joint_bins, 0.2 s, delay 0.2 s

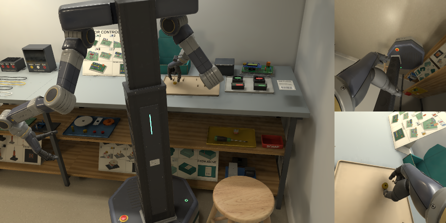R joints -42 -38 59 121 55 -68 -41, 310 -273 837, 0 0 -100, 85 53 0, 23, tips 15 20 124, 15 74 125, 6 44 74, -10 40 66, -21 39 59. L joints -36 -52 76 69 67 -100 56, 25 426 748, 26 -89 -38, 48 -23 85, 96, tips 15 12 123, 21 -106 124, 4 -106 125, -13 -107 122, -28 -104 102. Torso joints 599. Base. Camera -1228 220 1545, 83 -24 -50, -30 -95 -6

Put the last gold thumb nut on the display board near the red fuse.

130 128 124 125 128 132 125 26 128 130 128 129 126 128 128 128 128 128 128 127 128 128 128 128 128 128 128 128 128 128 255 128 128 128 128 128 128 128 128 128 128 128 128 128 128 128 128 128 128 128
